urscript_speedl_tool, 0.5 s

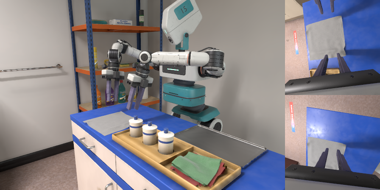R -180 309 1164, -5 97 -22, 75 18 64, 35. L -53 309 1005, -28 96 4, 75 19 63, 38. Base. Camera 404, 0 24 97, 100 1 0

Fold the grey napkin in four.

speedl(in_tool([-0.005, -0.113, 0.021, -0.34, -0.01, 0.05]), a=5) # right
rq_move(175) # right
speedl(in_tool([0.002, -0.105, 0.020, -0.34, -0.01, -0.07]), a=5) # left
rq_move(180) # left
set_base([0.000, 0.000, 0.000])
